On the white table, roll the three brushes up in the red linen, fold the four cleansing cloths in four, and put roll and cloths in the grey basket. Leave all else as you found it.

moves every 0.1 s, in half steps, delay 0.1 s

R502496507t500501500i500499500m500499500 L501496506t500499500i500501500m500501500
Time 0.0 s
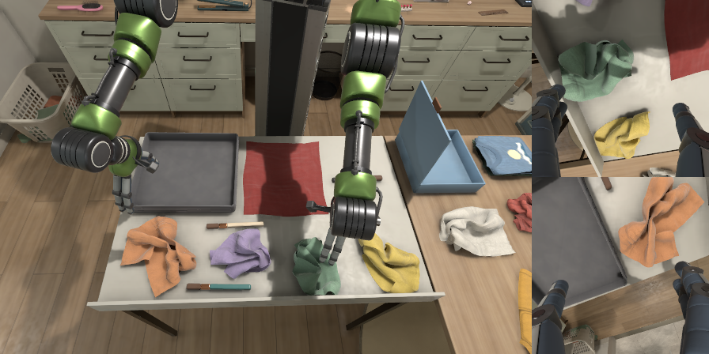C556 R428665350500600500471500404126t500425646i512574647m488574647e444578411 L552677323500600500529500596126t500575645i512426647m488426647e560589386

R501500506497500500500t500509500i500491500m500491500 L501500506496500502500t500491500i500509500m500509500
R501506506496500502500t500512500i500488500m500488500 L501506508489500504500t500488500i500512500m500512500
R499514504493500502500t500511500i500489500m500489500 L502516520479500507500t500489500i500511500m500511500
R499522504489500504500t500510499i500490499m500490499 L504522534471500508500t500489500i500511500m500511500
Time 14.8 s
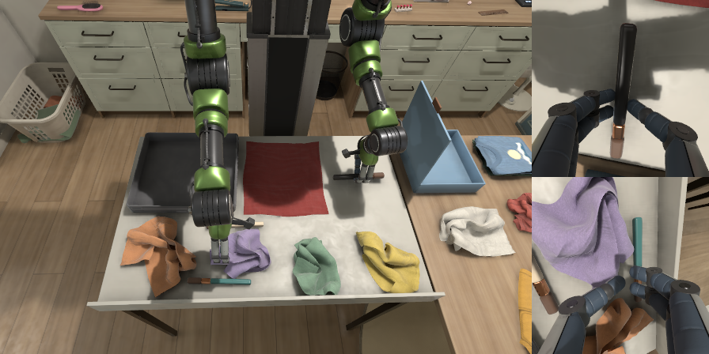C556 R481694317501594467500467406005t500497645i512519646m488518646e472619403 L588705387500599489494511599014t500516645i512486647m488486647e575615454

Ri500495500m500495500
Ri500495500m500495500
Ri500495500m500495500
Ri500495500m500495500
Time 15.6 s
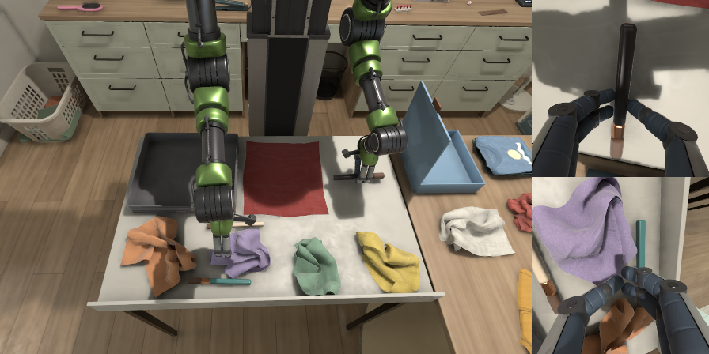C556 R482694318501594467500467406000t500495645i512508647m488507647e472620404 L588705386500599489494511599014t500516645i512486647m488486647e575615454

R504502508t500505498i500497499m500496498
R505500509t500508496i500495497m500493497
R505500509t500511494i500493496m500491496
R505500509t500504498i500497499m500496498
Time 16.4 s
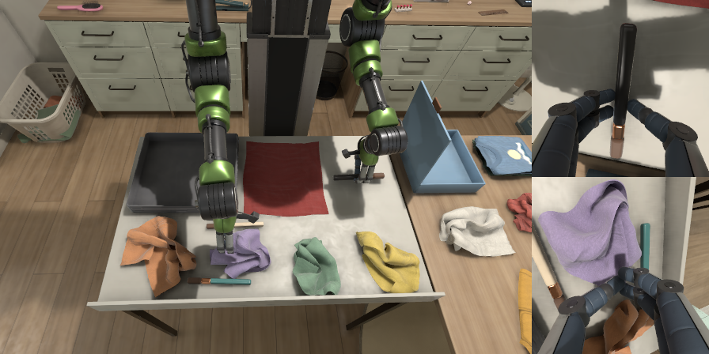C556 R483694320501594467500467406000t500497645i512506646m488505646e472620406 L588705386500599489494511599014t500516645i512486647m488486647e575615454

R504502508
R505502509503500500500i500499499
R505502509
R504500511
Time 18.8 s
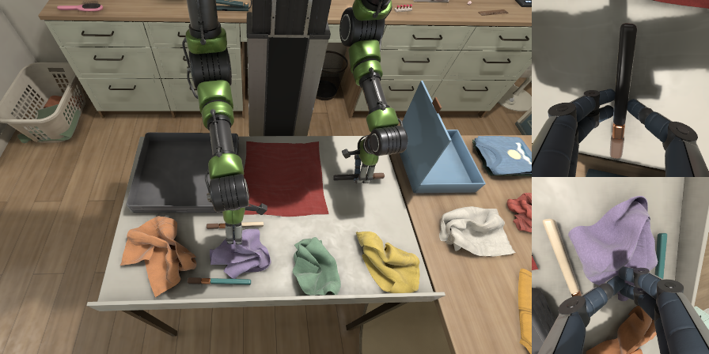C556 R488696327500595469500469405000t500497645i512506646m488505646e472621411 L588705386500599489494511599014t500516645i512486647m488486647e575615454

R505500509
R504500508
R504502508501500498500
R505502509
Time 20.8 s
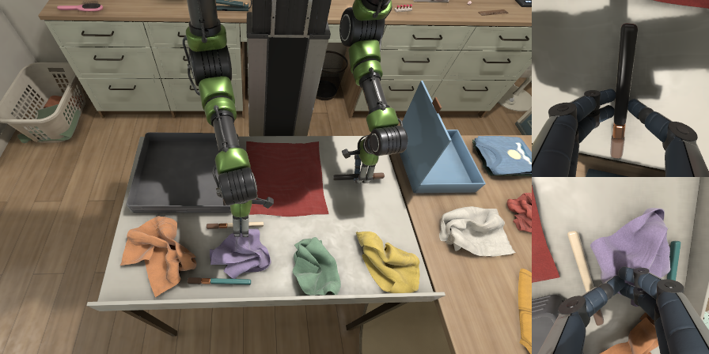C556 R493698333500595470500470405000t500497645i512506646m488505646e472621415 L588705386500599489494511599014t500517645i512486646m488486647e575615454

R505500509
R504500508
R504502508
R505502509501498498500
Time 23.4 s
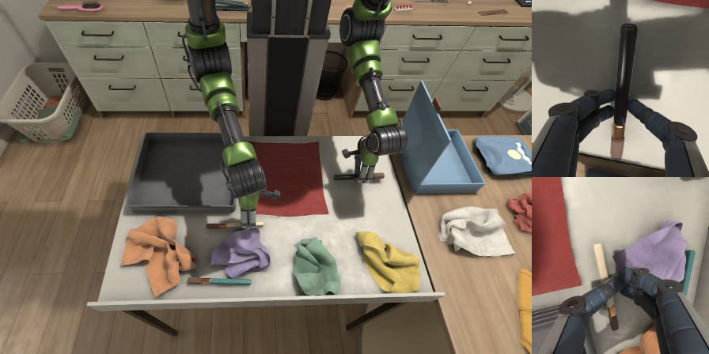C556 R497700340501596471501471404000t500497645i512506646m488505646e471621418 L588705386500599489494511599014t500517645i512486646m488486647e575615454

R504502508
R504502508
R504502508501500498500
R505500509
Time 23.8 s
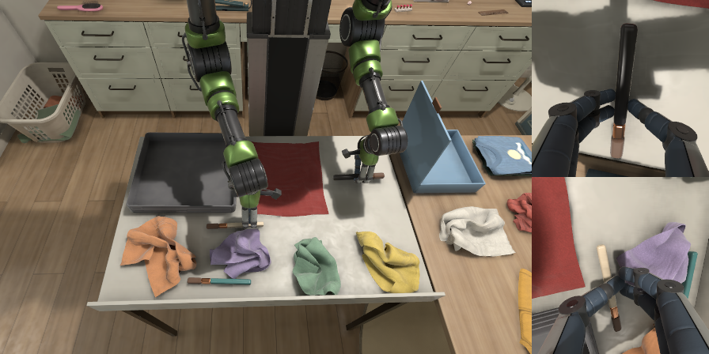C556 R498700341501596472501472404000t500497645i512506646m488505646e470621419 L588705386500599489494511599014t500517645i512486646m488486647e575615454

R505500509
R505500509
R505502509
R504502508
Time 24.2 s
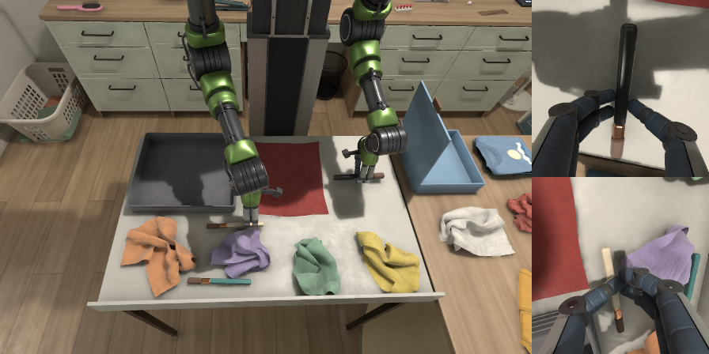C556 R499700343501596472501472404000t500497645i512506646m488505646e470621420 L588705386500599489494511599014t500517645i512486646m488486647e575615454

R504502508502500501500
R504500508
R507500508
R507500508
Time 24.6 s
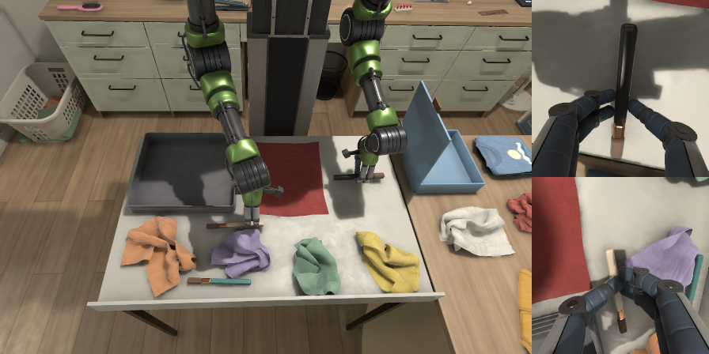C556 R500701344501596473501473404000t500497645i512506646m488505646e470621420 L588705386500599489494511599014t500517645i512486646m488486647e575615454

R505502509
R505502509
R505502509
R504502508
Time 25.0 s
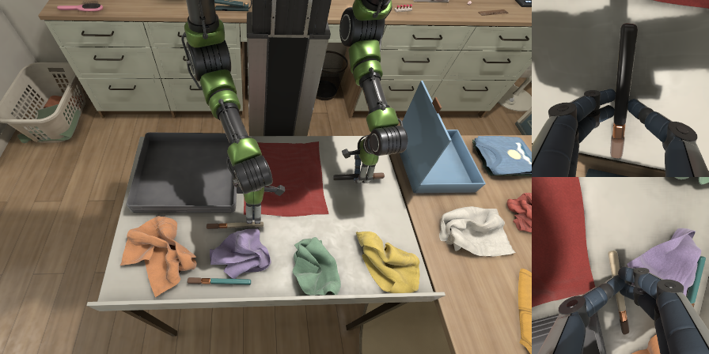C556 R501701345501596473501473404000t500497645i512506646m488505646e470621421 L588705386500599489494511599014t500517645i512486646m488486647e575615454

R504502508
R504502508
R505500509
R505500509
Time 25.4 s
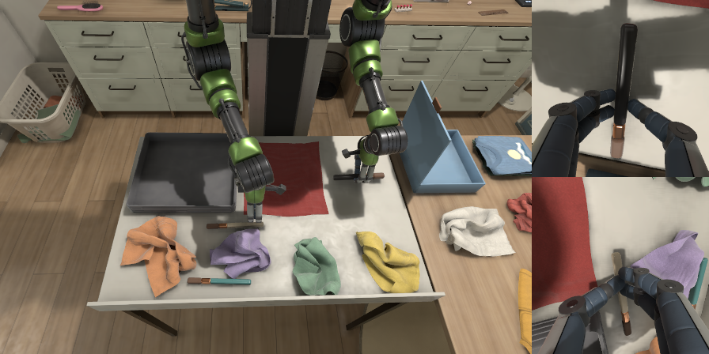C556 R502701346501596473501473404000t500497645i512506646m488505646e469621421 L588705386500599489494511599014t500517645i512486646m488486647e575615454

R505500509
R505502509
R505502509
R505502509503500500500
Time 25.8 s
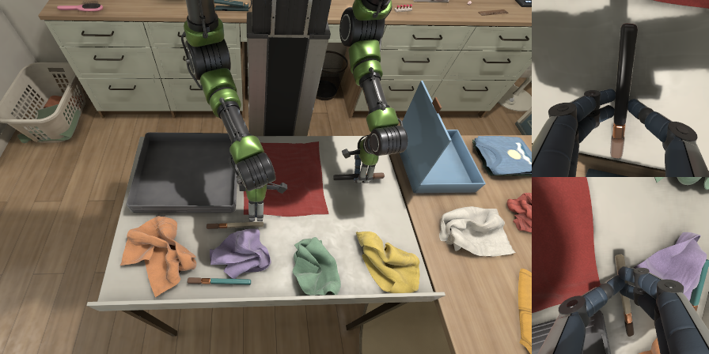C556 R502702347501596473501473404000t500497645i512506646m488505646e469621422 L588705386500599489494511599014t500517645i512486646m488486647e575615454

R504502508
R504502508
R504502508
R505500509
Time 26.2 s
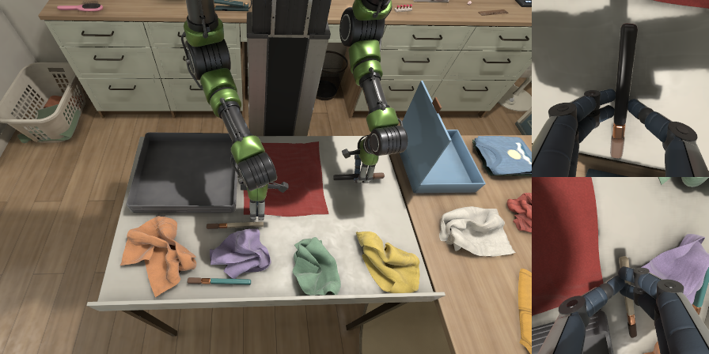C556 R503702348501597474501474403000t500497645i512506646m488505646e469621422 L588705386500599489494511599014t500517645i512486646m488486647e575615454

R505500509
R505500509
R504502508
R504502508
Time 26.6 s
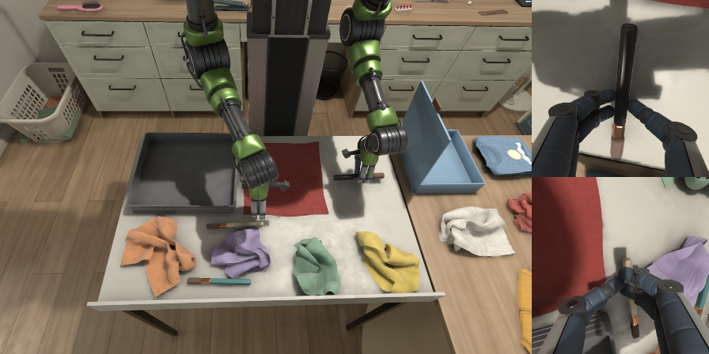C556 R504702350501597474501474403000t500497645i512506646m488505646e469621423 L588705386500599489494511599014t500517645i512486646m488486647e575615454

R504502508
R505500509
R505500509
R505500509
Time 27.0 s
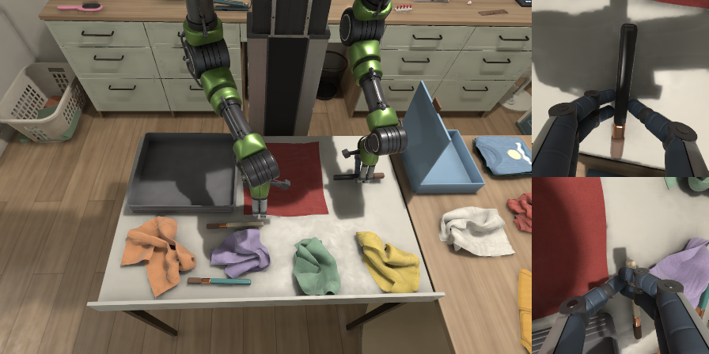C556 R505703351501597474501474403000t500497645i512506646m488505646e469621423 L588705386500599489494511599014t500517645i512486646m488486647e575615454

R505502509
R504502508
R504502508
R504502508
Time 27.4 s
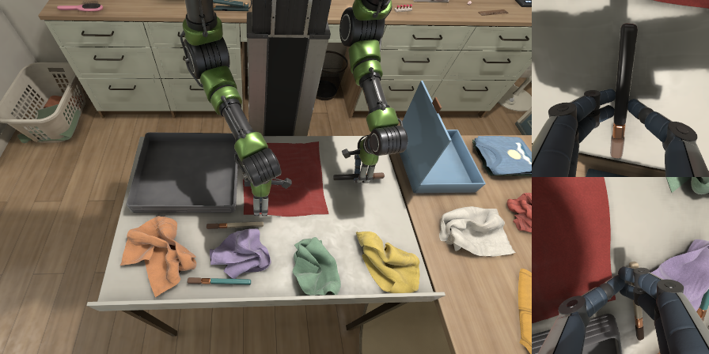C556 R506703352501597474501474403000t500497645i512506646m488505646e468621424 L588705386500599489494511599014t500517645i512486646m488486647e575615454

R505502509
R505502509502500501500
R505500509
R504500508
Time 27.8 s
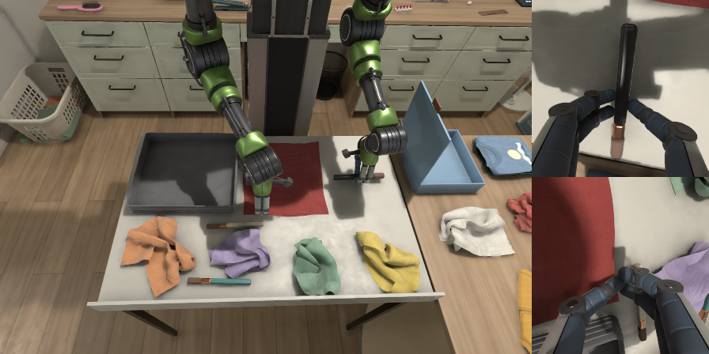C556 R507703353501597474501474403000t500497645i512506646m488505646e468621424 L588705386500599489494511599014t500517645i512486646m488486647e575615454

R504500508
R504502508
R505502509501500498500
R505502509
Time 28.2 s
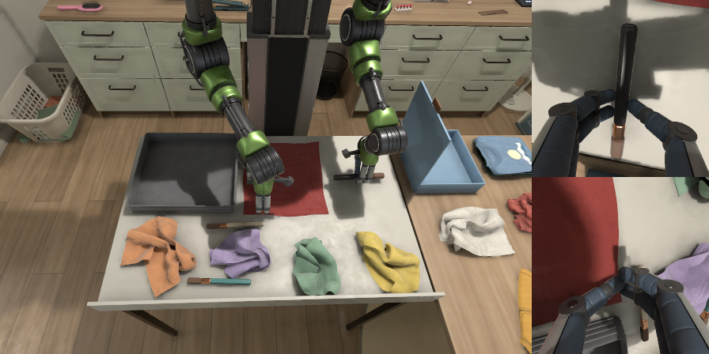C556 R507704355500597475501475403000t500497645i512506646m488505646e468621424 L588705386500599489494511599014t500517645i512486646m488486647e575615454

R505502509
R504502508
R504500508
R504500508
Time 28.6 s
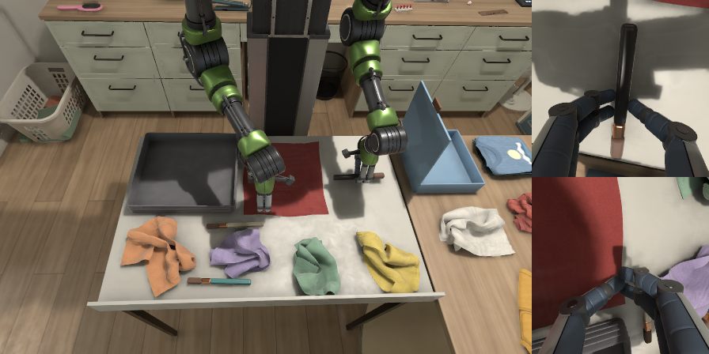C556 R508704356501597475501475403000t500497645i512506646m488505646e467621424 L588705386500599489494511599014t500517645i512486646m488486647e575615454

R505500509
R505502509
R505502509
R505502509
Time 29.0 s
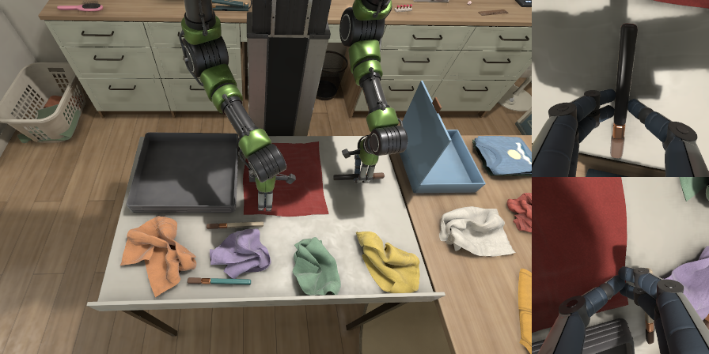C556 R509704357501597475501475403000t500497645i512506646m488505646e467621425 L588705386500599489494511599014t500517645i512486646m488486647e575615454

R505500509
R504500508
R505500507
R504502508
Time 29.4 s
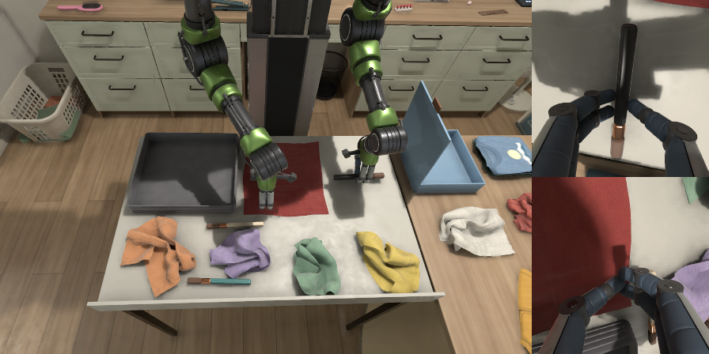C556 R510704358501597475501475403000t500497645i512506646m488505646e467621425 L588705386500599489494511599014t500517645i512486646m488486647e575615454

R505502509502500501500
R505502509
R504502508
R505500507
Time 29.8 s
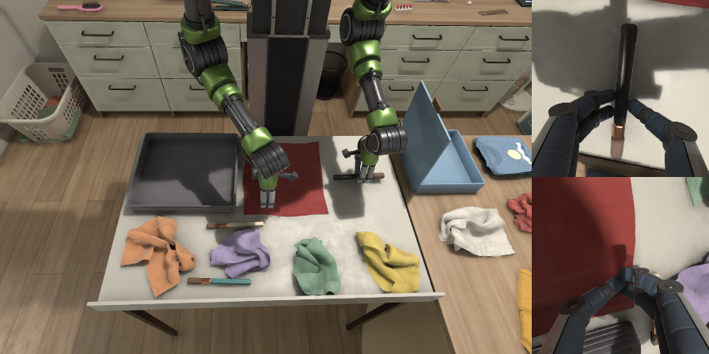C556 R511705360500597476501476403000t500497645i512506646m488505646e466621425 L588705386500599489494511599014t500517645i512486646m488486647e575615454

R504500508
R504500508
R504502508
Lt500488495i500509497
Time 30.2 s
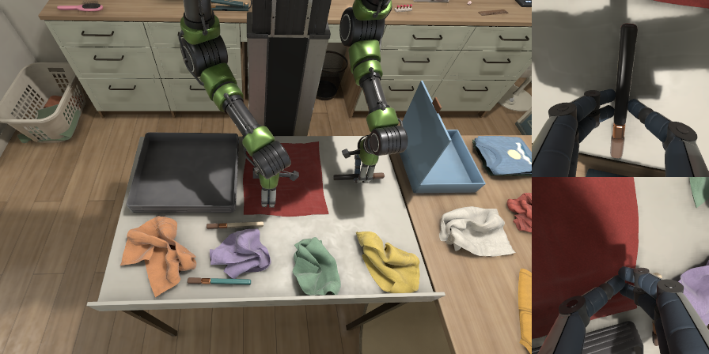C556 R511705361500597476501476403000t500497645i512506646m488505646e466621426 L588705386500599489494511599014t500517645i512486646m488486647e575615454

hold
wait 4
R498500499
hold
hold
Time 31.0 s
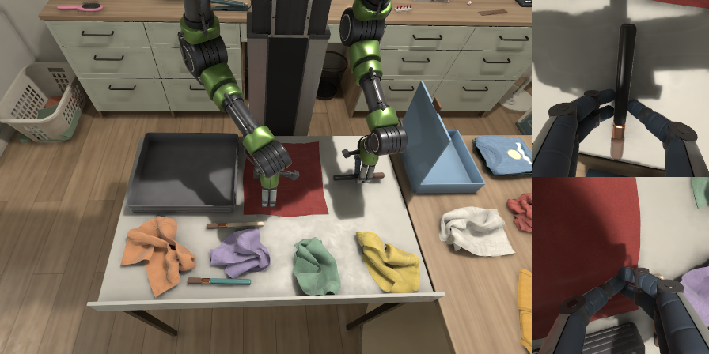C556 R512705361500597476501476403000t500497645i512506646m488505646e466621426 L588705386500599489494511599014t500517645i512486647m488486647e575615454

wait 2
R500500503
R503500505
R505500507501500498500
R505500509
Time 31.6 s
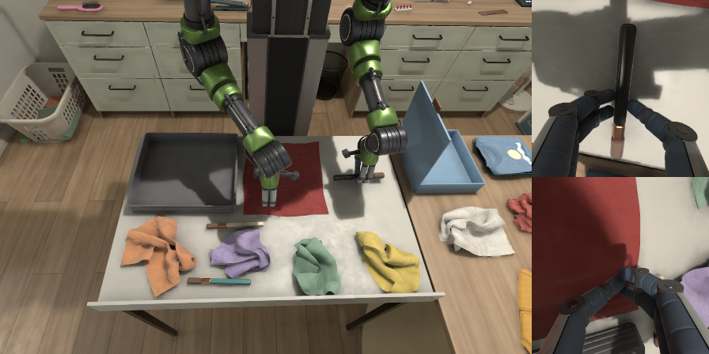C556 R512705361500597476501476403000t500497645i512506646m488505646e466621425 L588705386500599489494511599014t500517645i512486647m488486647e575615454

R504502508
R504502508
R504502508
R504502508
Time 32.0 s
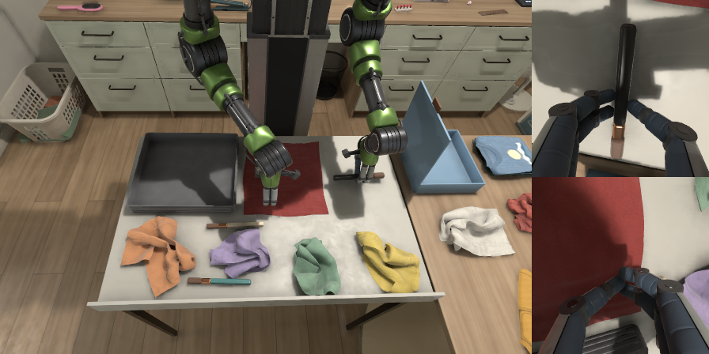C556 R513706362501597476501476403000t500497645i512506646m488505646e466621426 L588705386500599489494511599014t500517645i512486647m488486647e575615454

R505502509
hold
R505500509
R504500508502498501500
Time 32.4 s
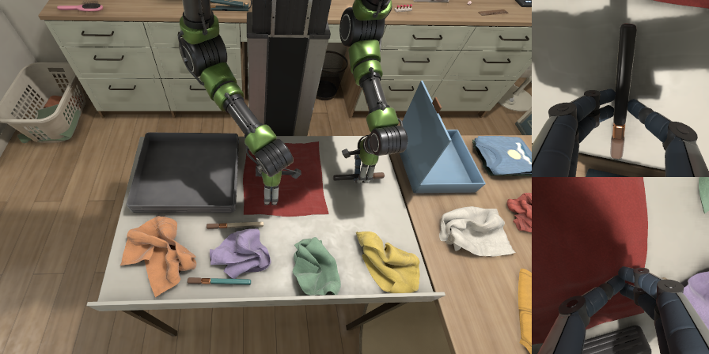C556 R513706363501597477501477403000t500497645i512506646m488505646e466621426 L588705386500599489494511599014t500517645i512486647m488486647e575615454

R505502509
R505502507
R505502507
R505500507
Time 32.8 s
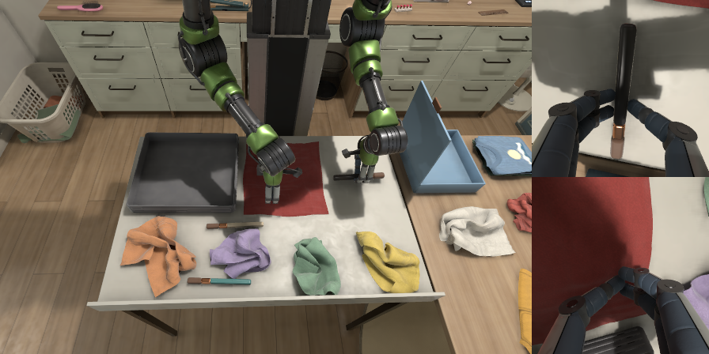C556 R514706365500597477502477403000t500497645i512506646m488505646e466621426 L588705386500599489494511599014t500517645i512486647m488486647e575615454

R505500509
R505502509
R505502509
R504502508
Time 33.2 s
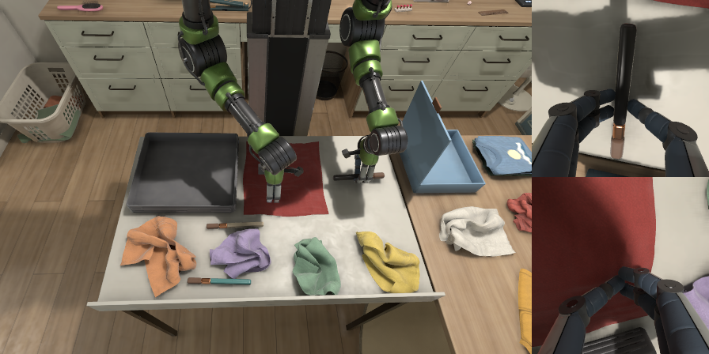C556 R515707366500597477502477403000t500497645i512506646m488505646e465621426 L588705386500599489494511599014t500517645i512486647m488486647e575615454

R504502508501500498500
R504500508
R504500508
R505500509
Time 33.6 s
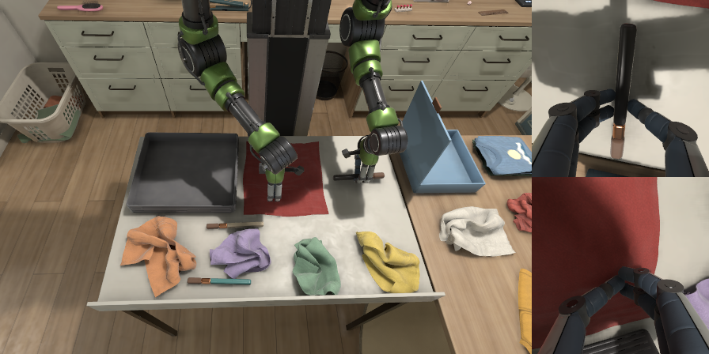C556 R516707367501597478502478403000t500497645i512506646m488505646e465621426 L588705386500599489494511599014t500517645i512486647m488486647e575615454

R505502509
R507502508
R504502508
R505502507
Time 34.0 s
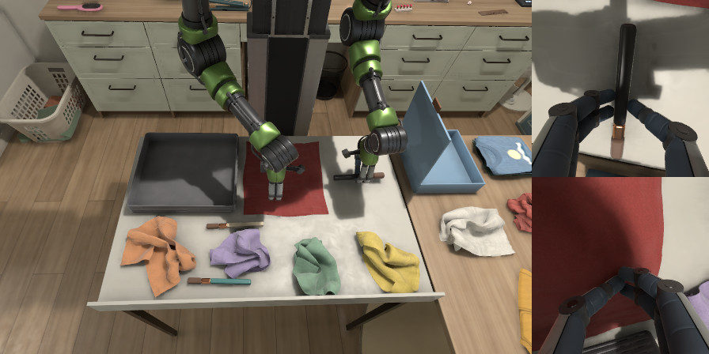C556 R517707368501597478502478403000t500497645i512506646m488505646e465620426 L588705386500599489494511599014t500517645i512486647m488486647e575615454

R504502508
R504502508
R504500508502500501500
R504500508
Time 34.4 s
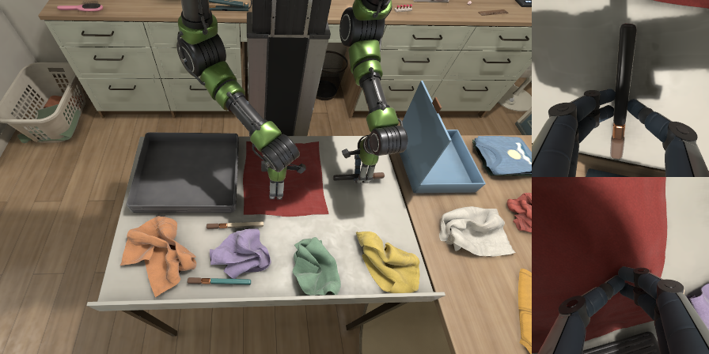C556 R518708369501598478502478402000t500497645i512506646m488505646e464620426 L588705386500599489494511599014t500517645i512486647m488486647e575615454

R507500508
R505502509
R505502509
R504502508
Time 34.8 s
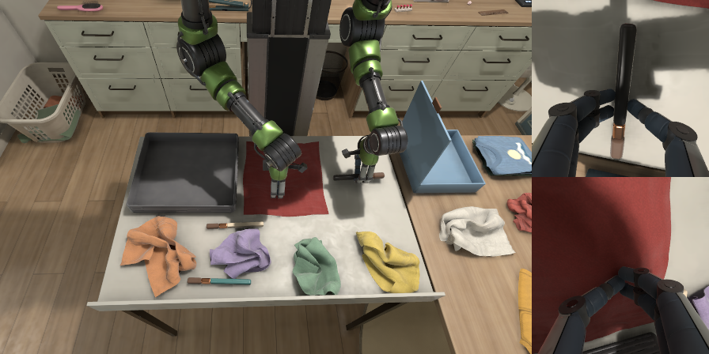C556 R519708370500598478502478402000t500497645i512506646m488505646e465620426 L588705386500599489494511599014t500517645i512486647m488486647e575615454

R504502508
R504502508
R504502508501500498500
R504500508 Lt500489496i500510496
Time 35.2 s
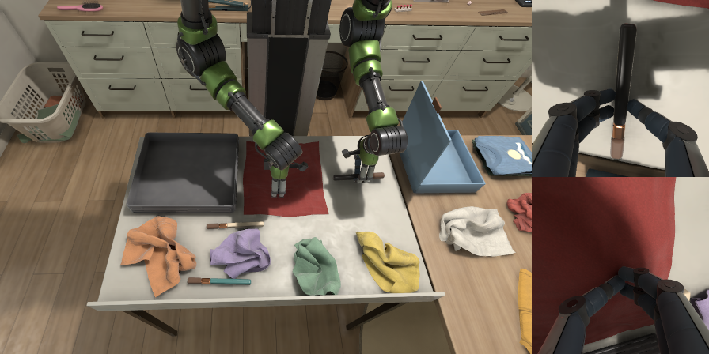C556 R519708372500598478502478402000t500497645i512506646m488505646e464620426 L588705386500599489494511599014t500517645i512486647m488486647e575615454

R505500507
R507500508
R507502508
R505502509
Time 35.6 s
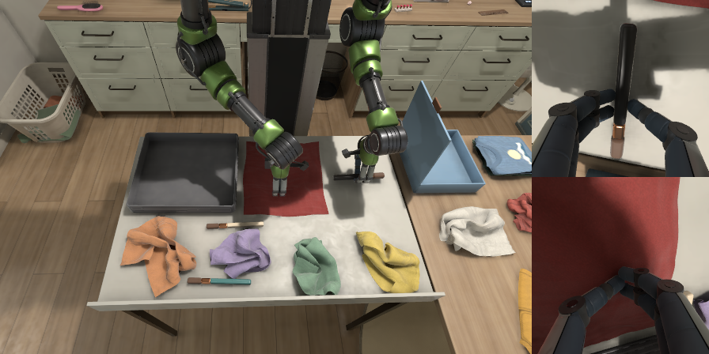C556 R520708373501598479502479402000t500497645i512506646m488505646e464620426 L588705386500599489494511599014t500517645i512486647m488486647e575615454

R504502508
R504502508
R504502508
R504500508
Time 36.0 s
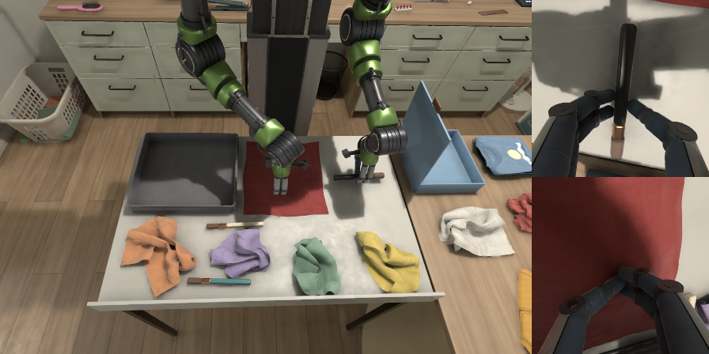C556 R521709374501598479502479402000t500497645i512506646m488505646e464620426 L588705386500599489494511599014t500517645i512486647m488486647e575615454

R504500508502500501500
R504500508
R507502508
R507502508
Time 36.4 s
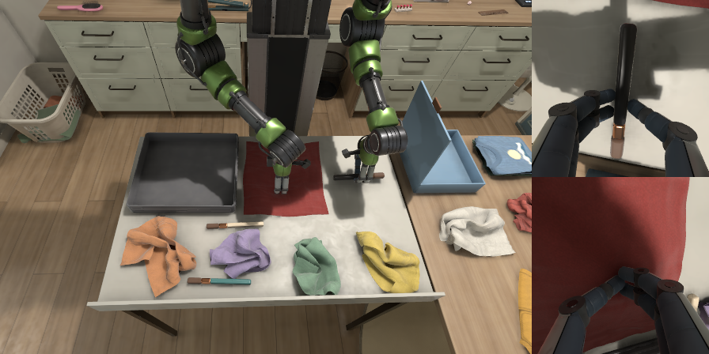C556 R522709375500598480502480402000t500497645i512506646m488505646e464620425 L588705386500599489494511599014t500517645i512486647m488486647e575615454

R507502508
R504500508
R504500508
R504500508
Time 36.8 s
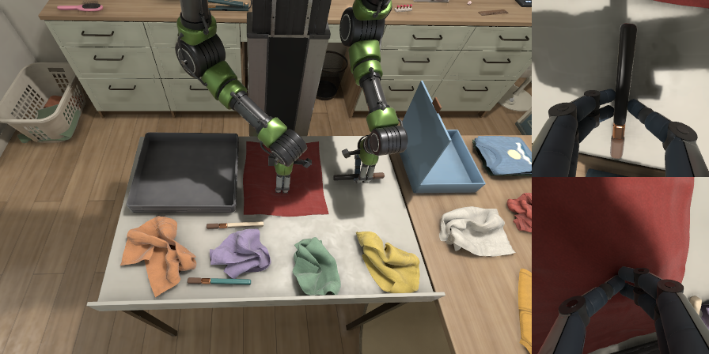C556 R523709376500598480502480402000t500497645i512506646m488505646e464620425 L588705386500599489494511599014t500517645i512486647m488486647e575615454

R504502508
R504502508501500498500
R504502508
R505502509
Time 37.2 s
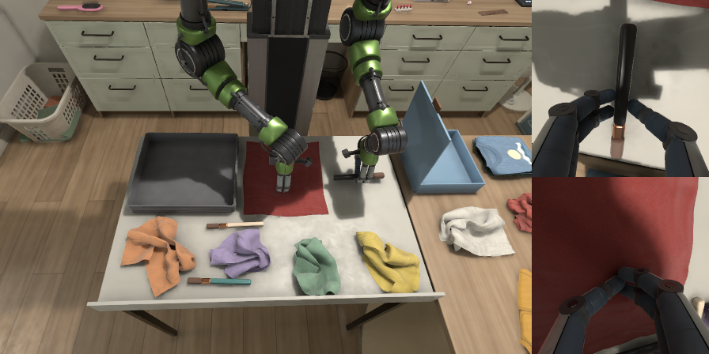C556 R523710377501598480502480402000t500497645i512506646m488505646e464620425 L588705386500599489494511599014t500517645i512486647m488486647e575615454

R505502509
R505502509
Rt500507497i500495498m500494498
R503502505t500511494i500492496m500490496
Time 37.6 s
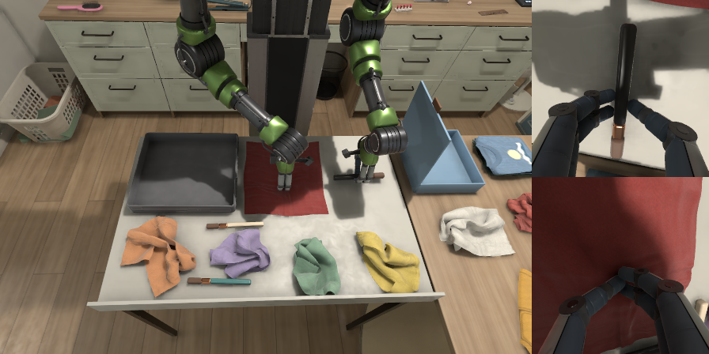C556 R524710379501598480502480402000t500497645i512506646m488505646e464620425 L588705386500599489494511599014t500517645i512486647m488486647e575615454

R503500505t500511494i500492496
R503500505
hold
Ri500493497
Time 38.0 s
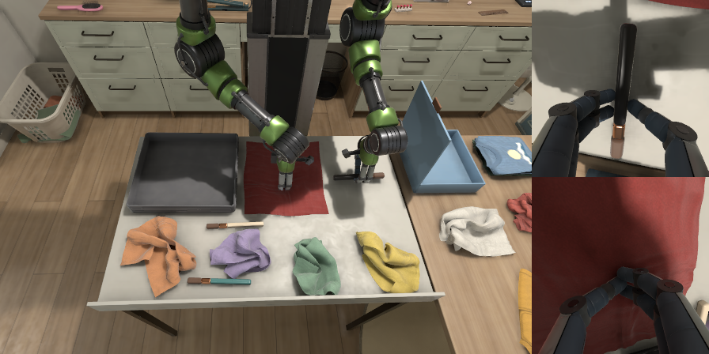C556 R525710379501598480502480402000t500499644i512505645m488504646e463620425 L588705386500599489494511599014t500517645i512486647m488486647e575615454

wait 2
R494488498m500492496 L491490498493500499500
R488476493t500501498i500499499m500498498 L481480495487500500500
R476462486499498502500t500489501i500509501m500509500 L459478490487500500500
R465456477t500485501i500514501m500513500 L440482488
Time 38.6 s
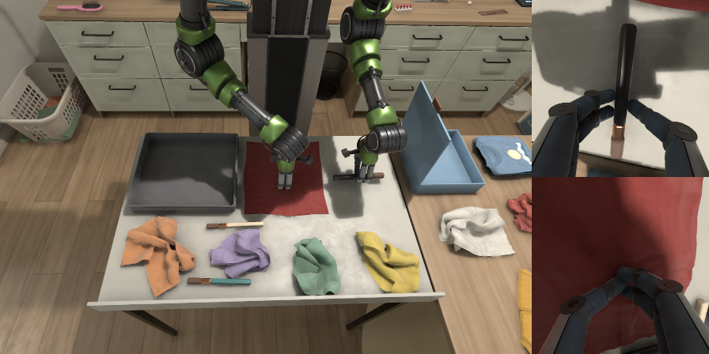C556 R524709379501598480502480402000t500499644i512505645m488504646e463620426 L587704386501599486494514599014t500517645i512486647m488486647e576615456

R454458468498498503500t500484502i500514501m500514501 L426488484497502500500
R450466460t500488501m500510501 L418492484
R446474455497498500500t500493501 L417494485500504500500
R447478451 L416496487500504500500
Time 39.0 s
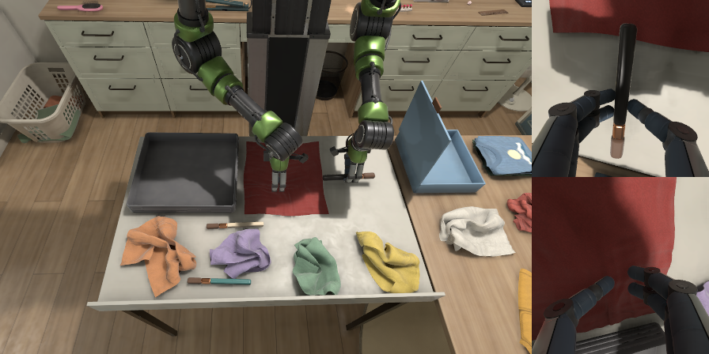C556 R518702375500598480503480402019t500482645i512519646m488518646e461620429 L577701383501598483495517598014t500517645i512486647m488486647e584614456

R445482451 L417498488
R446484449 L416498487499504502500
R447486448498500503500 L416500487
R448490446 L415500488502502501500
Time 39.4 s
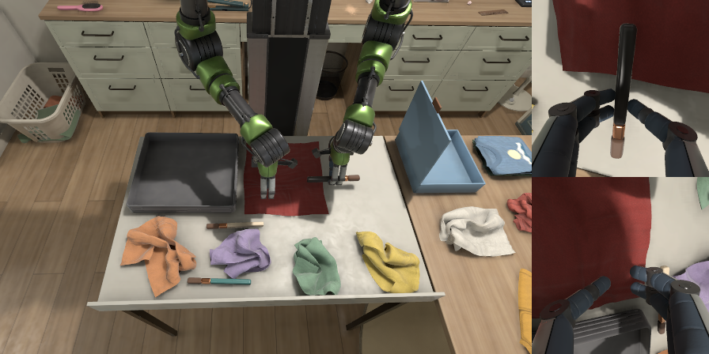C556 R509699366501598479504479402024t500479646i512520646m488520647e463620430 L563701381501598482497518598014t500517645i512486647m488486647e591616450

R450492445 L416502490504502501500
R451496443499498502500 L416502490
R453502440502498501500 L418506491506502502500
R456508440504500501500 L416508490507500501500
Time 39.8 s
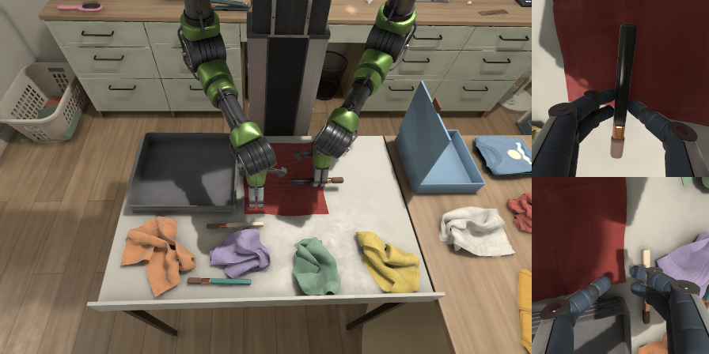C556 R501698357500598478504478402024t500479646i512520646m488520647e466620428 L549701379501599483498517599014t500517645i512486647m488486647e592618441

R460516438507500501500 L417510488509500502500
R465526441512500502500 L417512488512500502500
R473536453517500501500 L425514489513500503500
R482542468522500502500 L435518489514500501500
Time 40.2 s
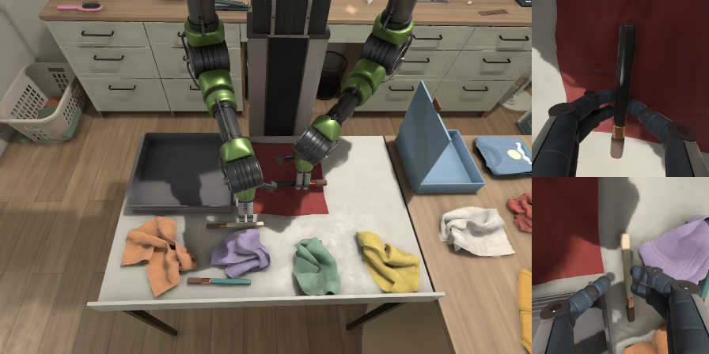C556 R493701346500599483505483402024t500479646i512520646m488520647e471621417 L534703377501599489498511599013t500517645i512486647m488486647e586621428

R491538483520500501500 L452520493514500501500
R496530492516500500500 L468520495514500501500
R498516499510500500500 L483514499
hold
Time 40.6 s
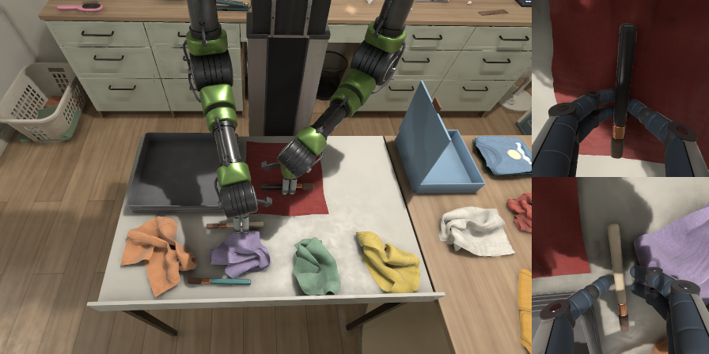C556 R492707343500600494505494400024t500479646i512520646m488520647e473620407 L526707375500600497498503600013t500517645i512486647m488486647e579621420

hold
hold
R502500501
hold
